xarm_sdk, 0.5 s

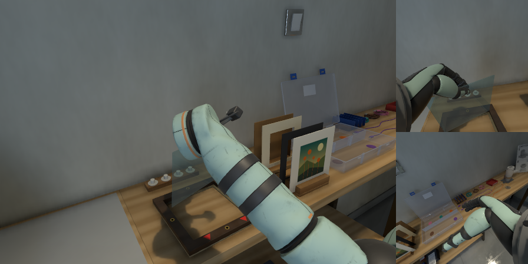R 375 -83 347, 23 78 -57, 88 -42 -22, 81, tips 13 -10 103, 18 89 104, 3 90 105. L 406 686 174, 55 -38 -75, -76 -60 -25, 0, tips 13 -35 105, 17 -45 105, 4 -45 105. Base. Camera -120 747 413, 92 -11 -37, -13 -99 -5
right.set_servo_cartesian([375.3, -83.5, 346.7, -159.2, -52.1, 47.8])
right.set_gripper_position(850)
right.move_thumb(12.6, -10.3, 103.3)
right.move_index(17.8, 89.0, 104.3)
right.move_middle(3.4, 89.6, 105.3)
left.set_servo_cartesian([406.3, 686.4, 174.0, -161.4, -38.1, -63.4])
left.set_gripper_position(0)
left.move_thumb(12.8, -35.4, 104.6)
left.move_index(17.3, -45.3, 105.4)
left.move_middle(4.1, -44.8, 105.4)
base.move(0.0, 0.0, 0.0)

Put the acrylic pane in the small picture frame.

right.set_servo_cartesian([375.4, -83.6, 346.7, -159.3, -52.0, 47.8])
left.set_servo_cartesian([412.0, 691.4, 156.1, -160.6, -37.6, -67.8])
left.set_gripper_position(6)
left.move_thumb(13.9, -48.3, 99.5)
left.move_index(16.9, -37.5, 102.6)
left.move_middle(3.6, -39.9, 103.4)
base.move(-0.1, -0.2, 0.0)
